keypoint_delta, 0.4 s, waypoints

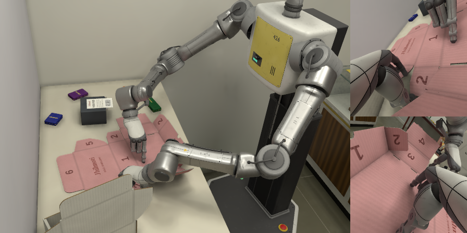R -82 1023 1167, -1 100 -1, 40 -1 -91, 74, tips 9 -12 132, 16 110 135, 7 47 80, -11 44 71. L -89 1029 959, -12 99 6, 88 13 -45, 30, tips 14 -18 123, 17 -82 124, 7 -47 80, -11 -44 72. Base. Camera 1037, 4 58 81, 100 -7 0

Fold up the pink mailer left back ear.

R501517501508499490495502517t501506501i501488503m500500500r500499501 L499506508496499503503501498t500499501i500500500m500500500r500500500 B500500500
